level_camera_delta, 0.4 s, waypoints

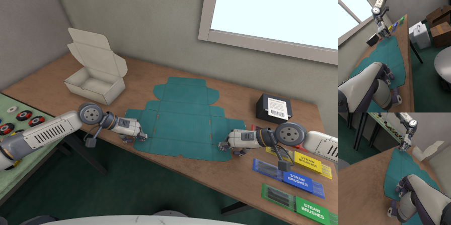R 246 561 253, -10 99 3, -95 -11 29, 12, tips 17 27 107, 17 66 108, 6 43 74, -10 40 67, -21 39 60. L -142 561 302, 11 99 1, -99 11 -5, 13, tips 17 -27 107, 17 -67 108, 6 -43 74, -10 -40 66, -21 -39 60. Base. Head 3 50. Camera 565, 0 77 64, 100 0 0

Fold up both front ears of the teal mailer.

R493510501t500500500i499500500m500500500r500500500l500500500 L504509499t500500500i499500500m500500500l501500500 B500500500 E501500
